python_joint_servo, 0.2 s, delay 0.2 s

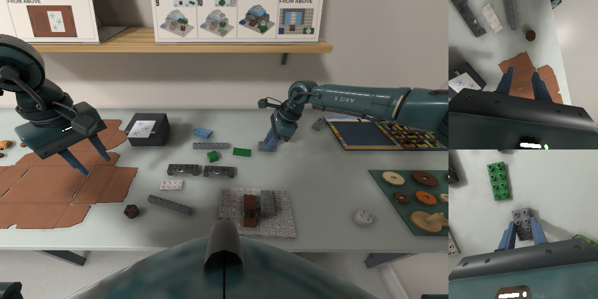R joints 91 34 -106 75 -72 64 -49, 555 -155 22, 2 29 -96, 100 -9 -1, 30. L joints 101 71 -89 124 -81 98 -75, 360 291 156, 0 0 -100, -79 62 0, 38. Torso joints 303. Base. Head 0 46. Camera 110 0 452, 70 0 -72, 0 -100 0
right.servo_j([1.588, 0.601, -1.852, 1.317, -1.253, 1.115, -0.863])
right.gripper.move(0.030)
left.servo_j([1.766, 1.244, -1.555, 2.160, -1.406, 1.706, -1.309])
left.gripper.move(0.038)
torso.move(0.303)
base.move(0.000, 0.000, 0.000)
head.move(0.000, 0.799)

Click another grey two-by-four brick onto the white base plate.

right.servo_j([1.645, 0.605, -1.826, 1.383, -1.246, 1.207, -0.968])
right.gripper.move(0.000)
